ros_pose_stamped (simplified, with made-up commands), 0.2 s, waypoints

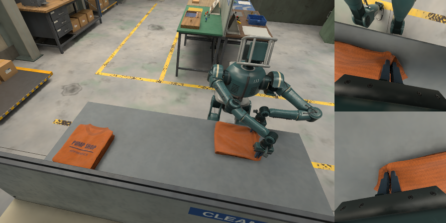R 502 136 819, 1 -5 -100, 1 -100 5, 7. L 271 135 820, 3 -6 -100, 1 100 -6, 5. Base. Camera 1303 -378 1906, -71 -12 -70, -19 98 3
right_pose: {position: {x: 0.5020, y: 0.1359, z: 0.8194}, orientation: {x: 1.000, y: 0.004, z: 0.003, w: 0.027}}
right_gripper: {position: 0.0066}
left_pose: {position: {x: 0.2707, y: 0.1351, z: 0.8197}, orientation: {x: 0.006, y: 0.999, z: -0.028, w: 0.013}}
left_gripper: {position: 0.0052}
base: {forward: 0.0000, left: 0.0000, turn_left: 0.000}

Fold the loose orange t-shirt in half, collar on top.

right_pose: {position: {x: 0.5032, y: 0.1359, z: 0.8163}, orientation: {x: 1.000, y: 0.006, z: 0.004, w: 0.023}}
right_gripper: {position: 0.0071}
left_pose: {position: {x: 0.2708, y: 0.1351, z: 0.8169}, orientation: {x: 0.004, y: 1.000, z: -0.027, w: 0.012}}
left_gripper: {position: 0.0000}
base: {forward: -0.0002, left: 0.0000, turn_left: 0.000}
